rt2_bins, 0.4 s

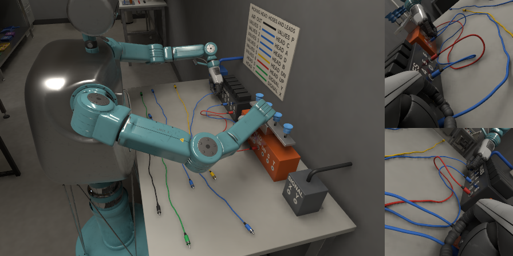R 582 -91 37, 0 1 -100, 14 99 1, 0, tips 19 38 106, 19 54 109, 7 43 69. L 584 277 38, -5 -1 -100, -21 98 0, 0, tips 17 -39 106, 19 -53 109, 7 -45 63. Base. Camera 173 -853 716, 20 78 -60, 97 -25 0

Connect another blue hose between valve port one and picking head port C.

0 132 128 128 128 128 128 255 128 128 128 128 128 128 128 128 128 132 128 128 128 128 128 255 128 128 128 128 128 128 128 128 128 128 128 128
